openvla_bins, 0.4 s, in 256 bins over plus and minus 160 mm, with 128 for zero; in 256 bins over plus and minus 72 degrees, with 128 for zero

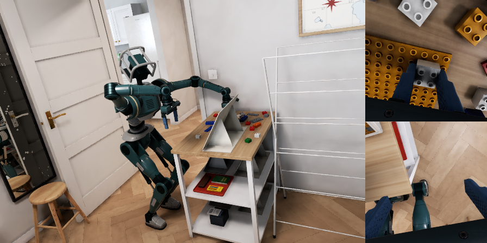R -68 10 1636, 17 93 33, -47 37 -80, 110. L 379 -47 2212, 16 93 34, -38 37 -85, 30. Base. Camera 1531, -17 -93 -33

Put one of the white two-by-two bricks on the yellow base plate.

128 128 128 128 128 128 255 128 129 127 128 128 128 0 128 128 128
